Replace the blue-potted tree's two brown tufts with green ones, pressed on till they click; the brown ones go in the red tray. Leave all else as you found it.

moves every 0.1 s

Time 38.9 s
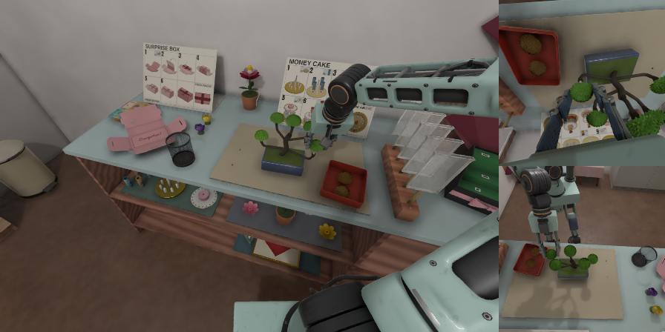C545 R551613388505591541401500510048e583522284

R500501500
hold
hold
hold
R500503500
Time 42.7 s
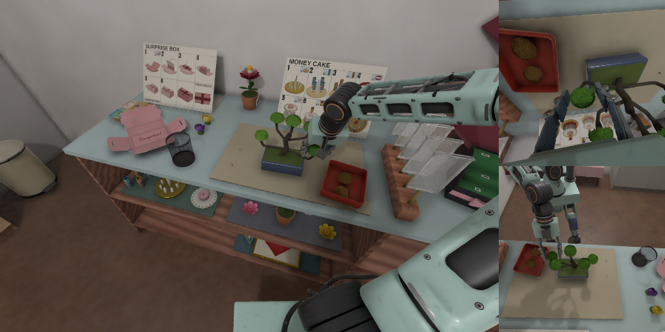C545 R550622388505591541401500510058e583523287

R500487500
R500479500
R500474500
R500477499e502499493
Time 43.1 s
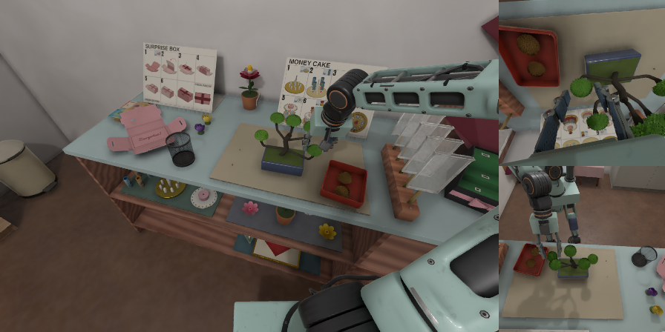C545 R550613388505591541401500511058e582521284

R500485500499500501472e503501496
R501493504e501502501
R501498507500500500500e500502505
R500500505e500501504
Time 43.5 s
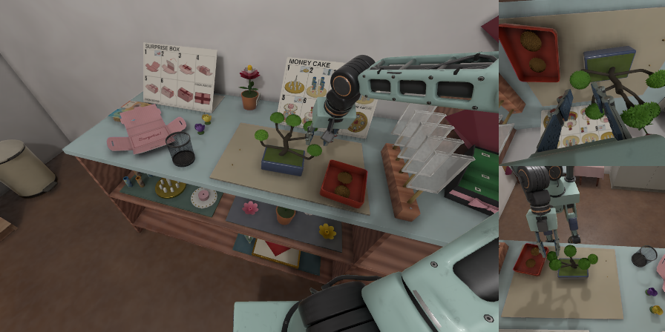C545 R551609389504591541401500510040e583522284

hold
hold
R500501500500500500470
hold
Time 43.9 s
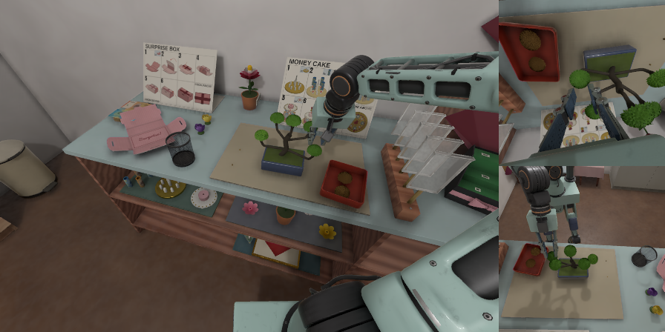C545 R551609390504591541401500511029e583522284

R500500500
hold
hold
hold
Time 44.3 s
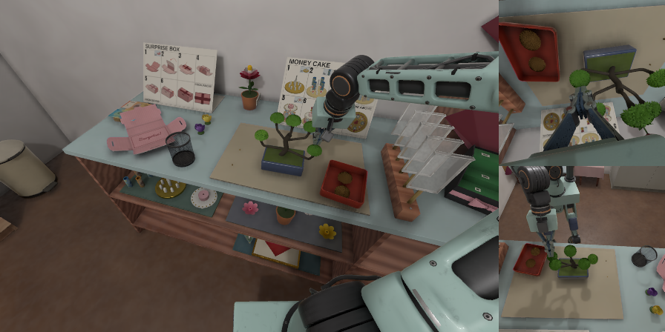C545 R551609390504591541401500511000e583522284

hold
hold
R500504500
R500507500
R500508500
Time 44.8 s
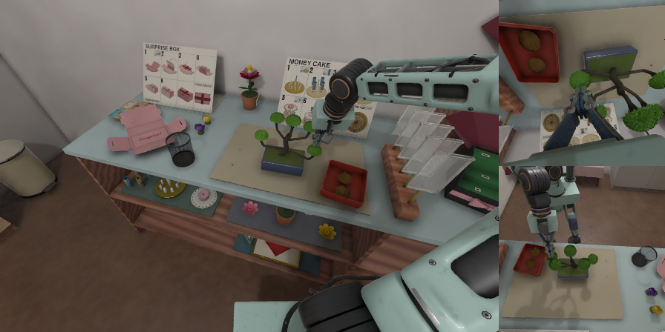C545 R551611390504591541401500511000e583522285

R500508500
R500508500
R500510500
R500511500
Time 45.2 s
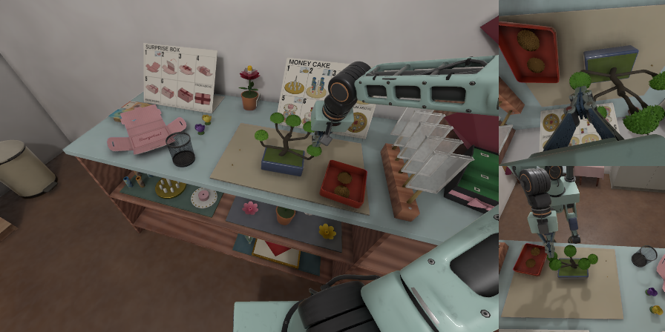C545 R551611390504591542401500510000e583522286

R500511500499500500500
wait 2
R500513500
R500515500
R501517500
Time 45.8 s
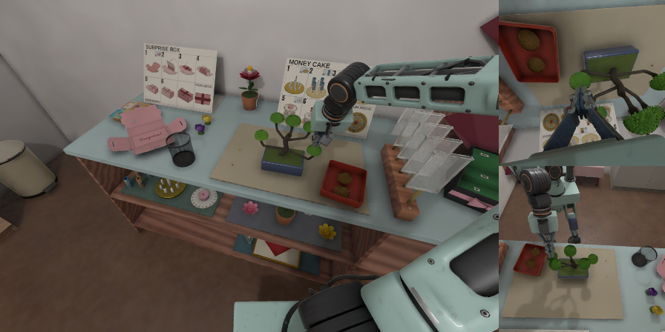C545 R551611391505591542401500510000e582522286

R501519500
hold
hold
R500509501
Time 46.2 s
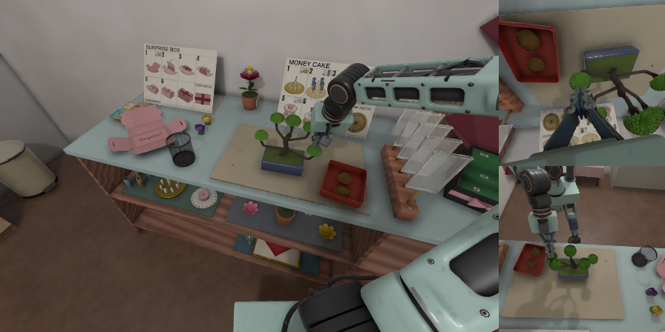C545 R551612391505590543401500510000e582522286

R500500500498500501540
R500495500499500500540
R500491500500500500540
R499486501500500500540
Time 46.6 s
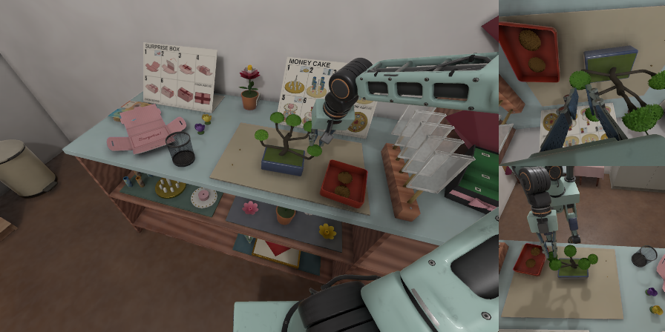C545 R551609390504591541401500510028e582521284

R500482499500500500535
R500474494e500496489
R499466489e500495484
R498464482e498493478
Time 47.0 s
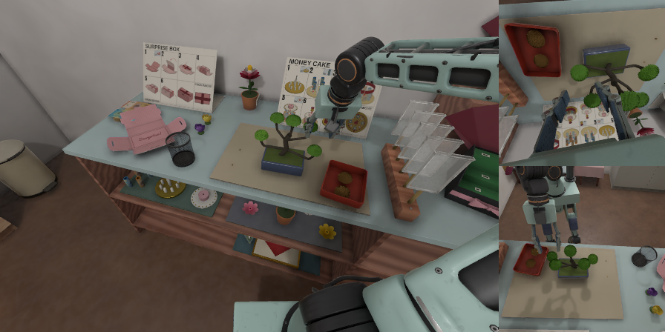C545 R550598387504591541401500510063e582519279

R497469477e498493475
R498477480
R499487487
R500495494
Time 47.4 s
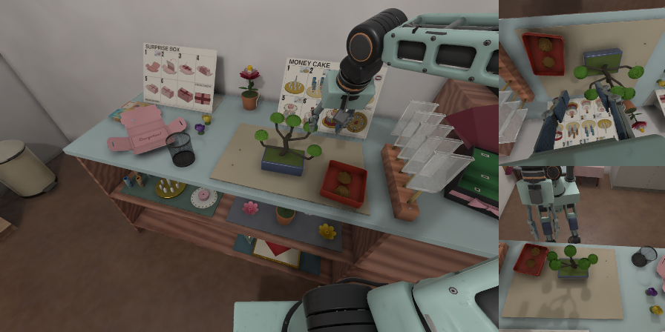C545 R550587379504591542400500510063e581517270

R500498498
hold
R499500500
hold
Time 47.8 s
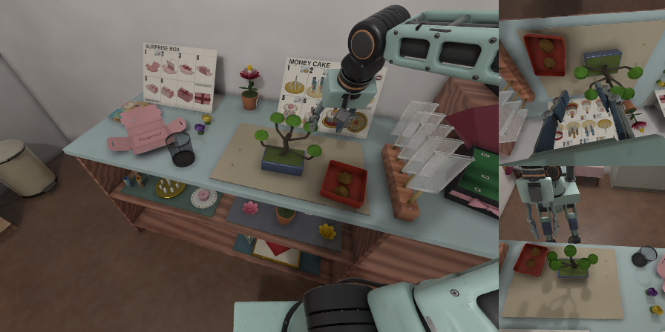C545 R550587379504591541400500510063e581517270

hold
hold
hold
hold
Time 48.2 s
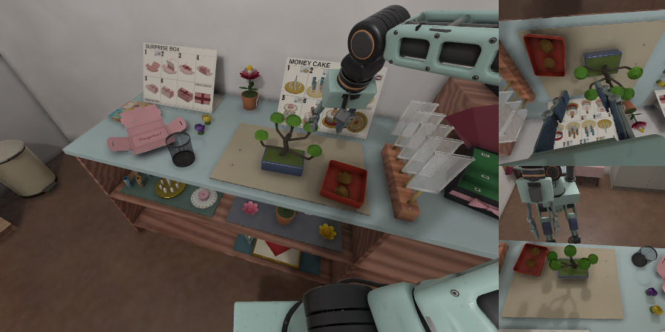C545 R550587379504591541401500510063e581517270

hold
hold
hold
hold
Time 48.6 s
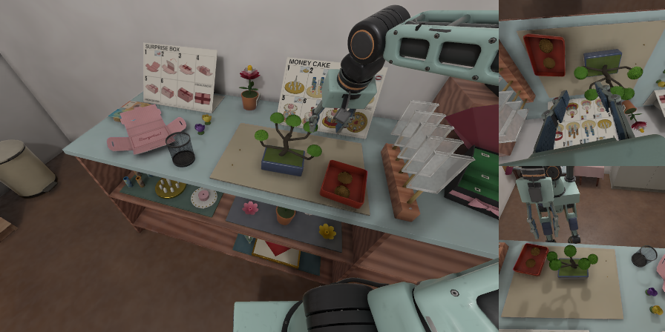C545 R550587379504591541401500510063e581517270

done
